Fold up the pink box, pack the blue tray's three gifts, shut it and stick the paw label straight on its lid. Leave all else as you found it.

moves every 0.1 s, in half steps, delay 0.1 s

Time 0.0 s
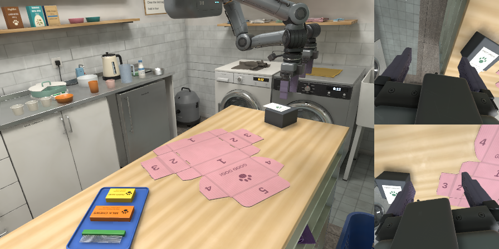C524 R604589503500600500437500423094e539487513 L658593591500600500437500422094e591553649

hold
B501497498
B503489493
B505478485
B508466478
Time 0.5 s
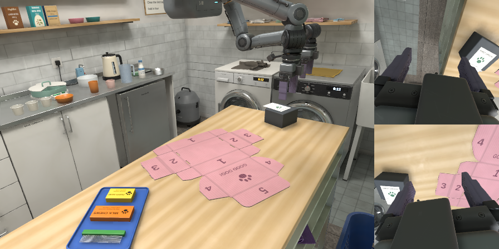C524 R599589498500600500435500424094e534487508 L655593584500600500435500424094e589553643

B510457472
B512449467
B513443462
B514439460
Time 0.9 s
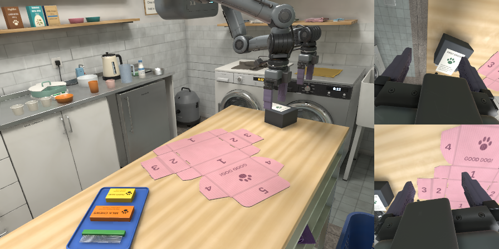C524 R575589470500600500428500431094e511487488 L639593551500600500428500431094e579553616

B514437458
B514437458
B513438459
B513442462
